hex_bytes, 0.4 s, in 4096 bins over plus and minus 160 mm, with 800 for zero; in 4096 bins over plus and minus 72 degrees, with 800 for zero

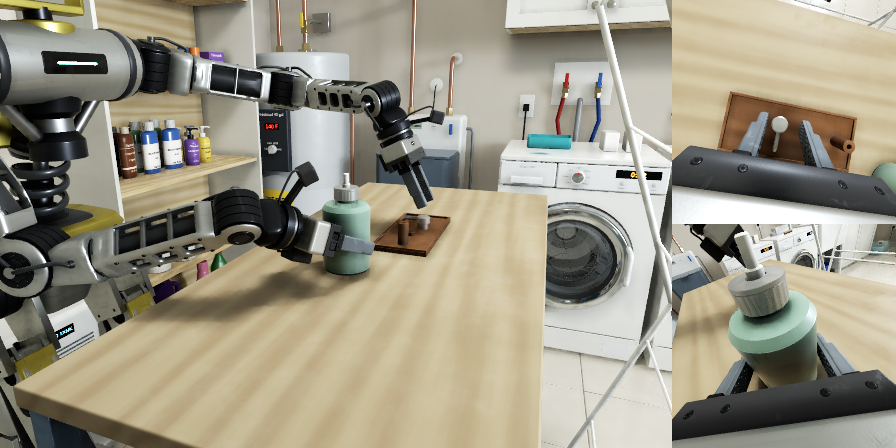R 16 249 749, 71 37 60, 65 0 -76, 76. L 168 224 928, 41 90 -17, -40 1 -92, 42. Camera 293, 0 28 96, 100 1 0

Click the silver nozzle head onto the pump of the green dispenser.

8008008008008008006737E17F785280C80D7C89D2
